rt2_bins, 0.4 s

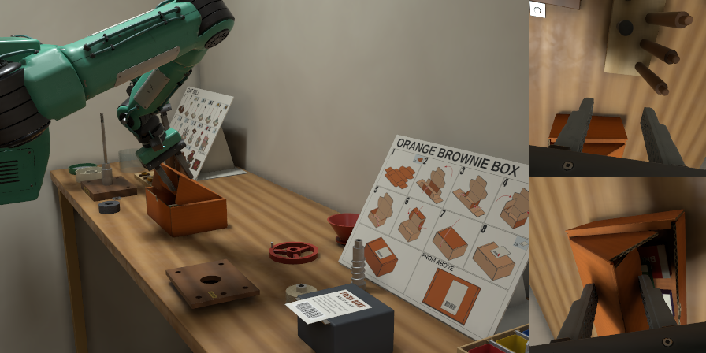R 490 124 127, 47 0 -88, -88 2 -47, 44. L 532 408 183, 18 -4 -98, 98 -2 19, 50. Base. Camera -32 -1345 521, 45 86 -24, 88 -47 -3

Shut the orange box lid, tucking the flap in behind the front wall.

0 119 129 117 128 134 128 130 129 130 128 131 128 128 138 128 128 128
